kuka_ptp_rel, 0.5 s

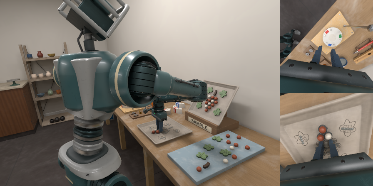R joints 71 14 -101 85 -108 74 100, 426 -12 22, 0 0 -100, 41 91 0, 19. L joints 88 43 -84 40 86 -92 97, 591 460 222, 1 -1 -100, 99 17 1, 30. Torso joints 431. Base. Camera -326 -569 528, 70 66 -27, 66 -75 -8

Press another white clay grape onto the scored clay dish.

R: PTP_REL {A1 -0.30, A2 -0.19, A3 -0.07, A4 -0.60, A5 -0.11, A6 -0.26, A7 -0.31}
R: GRIP(16.1)
L: PTP_REL {A1 0.02, A2 -0.21, A3 -0.01, A4 -0.38, A5 -0.01, A6 -0.02, A7 -0.17}
